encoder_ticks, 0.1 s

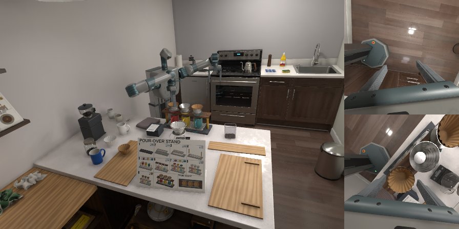R joints 112 56 -87 130 -67 98 19, 431 -265 233, 0 0 -100, 83 -56 0, 110. L joints 120 76 -92 128 113 -106 7, 401 402 247, 0 0 -100, 75 66 0, 104. Torso joints 729. Base. Camera 1628 -1341 923, -67 59 -45, 69 72 -10
3318,2690,1058,3527,1282,3165,2269,110,3408,2911,1004,3502,3330,841,2125,104,729,0,0,2048

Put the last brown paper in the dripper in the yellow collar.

3340,2691,1072,3509,1310,3188,2259,110,3408,2911,1004,3503,3330,841,2125,104,729,0,0,2048
